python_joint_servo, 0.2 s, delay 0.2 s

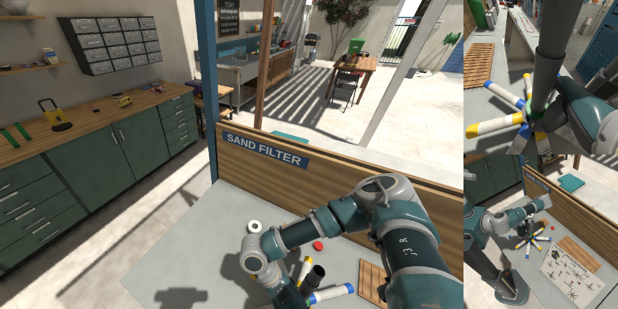R joints 77 39 -125 115 87 -94 -104, 273 -231 117, 12 -46 -88, -97 -26 1, 61, tips 15 9 124, 24 85 125, 6 85 125, -10 41 66, -21 39 59. Torso joints 894. Base. Camera 139 -16 769, 79 -11 -61, -14 -99 0
arm.servo_j([1.347, 0.673, -2.182, 2.014, 1.522, -1.644, -1.807])
arm.gripper.move(0.061)
arm.move_thumb(0.015, 0.009, 0.124)
arm.move_index(0.024, 0.085, 0.125)
arm.move_middle(0.006, 0.085, 0.125)
arm.move_ring(-0.010, 0.041, 0.066)
arm.move_little(-0.021, 0.039, 0.059)
torso.move(0.894)
base.move(0.000, 0.000, 0.000)

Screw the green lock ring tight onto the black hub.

arm.servo_j([1.347, 0.660, -2.195, 2.031, 1.494, -1.653, -1.821])
arm.gripper.move(0.050)
arm.move_thumb(0.015, 0.015, 0.124)
arm.move_index(0.024, 0.080, 0.125)
arm.move_middle(0.006, 0.080, 0.125)
arm.move_little(-0.022, 0.039, 0.059)
